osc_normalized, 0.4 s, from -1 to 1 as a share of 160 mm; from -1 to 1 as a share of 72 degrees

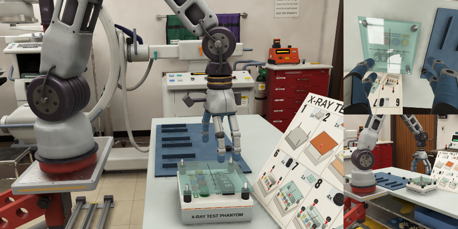R 695 -124 141, 2 0 -100, -9 100 0, 114, tips 18 -65 146, 18 65 147, -18 64 147, -18 -65 147. Base. Camera 540 -774 405, 5 96 -26, 100 -6 -3

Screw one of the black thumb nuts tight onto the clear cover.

[0.431, 0.565, 0.119, -0.002, 0.008, 0.241, -0.39, 0.000, 0.048, 0.001, 0.000, -0.086, 0.000, 0.000, -0.085, 0.000, 0.000, 0.085, 0.000, 0.000, 0.000, 0.000]
